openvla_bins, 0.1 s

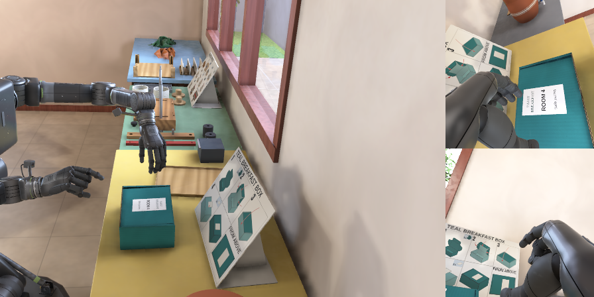R -385 111 1291, 79 36 50, 60 -64 -48, 47, tips 15 4 125, 15 89 126, 6 44 74, -10 41 66, -21 39 60. L -264 56 1525, -15 91 38, -55 -39 74, 70, tips 15 -4 124, 21 -89 125, 4 -89 125, -12 -90 121, -27 -92 108. Base. Camera 925, 7 -90 -42

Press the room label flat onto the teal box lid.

done
